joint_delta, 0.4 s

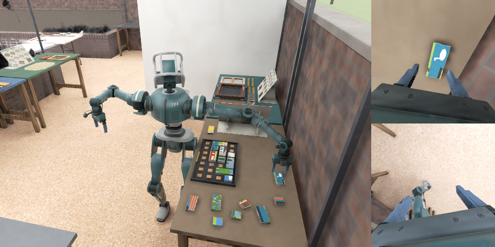R joints 90 122 -79 130 -82 99 -141, 198 -476 1044, -1 1 -100, -50 -87 0, 110. L joints 41 90 -69 42 113 -72 -47, 235 772 895, 2 -2 -100, -9 100 -2, 70. Torso joints 427. Base. Camera 1584 477 1983, -84 -20 -50, -22 97 -1

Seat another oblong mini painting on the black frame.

R500500500500500500500500 L494438503407496508461500
